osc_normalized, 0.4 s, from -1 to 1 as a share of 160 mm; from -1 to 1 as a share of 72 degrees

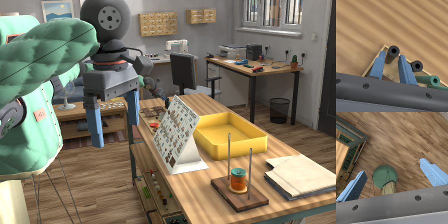R 587 -651 521, 0 0 -100, -43 -90 0, 110. L 613 1046 83, 53 43 -73, 63 -77 0, 27. Base. Camera 707 -1216 742, -3 95 -32, 100 2 -5

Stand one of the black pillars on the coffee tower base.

[-0.002, -0.001, 0.000, 0.000, 0.000, 0.000, -1.00, 0.065, 0.055, -0.092, 0.000, 0.000, 0.000, 0.50, 0.000, 0.000, 0.000]
